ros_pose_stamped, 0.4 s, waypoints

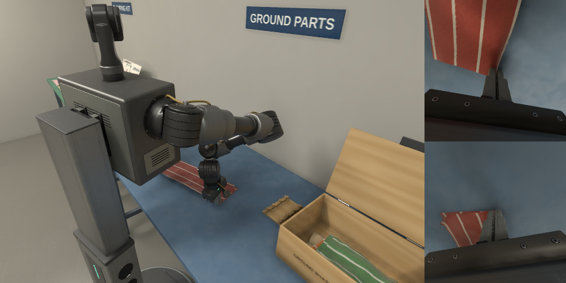R 308 -196 16, 26 0 -97, -97 0 -26, 2. L 307 215 16, 26 0 -96, -96 0 -26, 2. Base. Camera -370 -711 803, 68 54 -49, 62 -79 -1
right_pose: {position: {x: 0.3084, y: -0.1959, z: 0.0158}, orientation: {x: -0.701, y: 0.701, z: -0.091, w: 0.092}}
right_gripper: {position: 0.0023}
left_pose: {position: {x: 0.3068, y: 0.2151, z: 0.0161}, orientation: {x: -0.702, y: 0.700, z: -0.093, w: 0.095}}
left_gripper: {position: 0.0023}
base: {forward: 0.0000, left: 0.0000, turn_left: 0.000}

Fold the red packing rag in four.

right_pose: {position: {x: 0.3010, y: -0.1966, z: 0.0150}, orientation: {x: -0.705, y: 0.704, z: -0.060, w: 0.062}}
right_gripper: {position: 0.0218}
left_pose: {position: {x: 0.2997, y: 0.2157, z: 0.0156}, orientation: {x: -0.706, y: 0.703, z: -0.063, w: 0.064}}
left_gripper: {position: 0.0211}
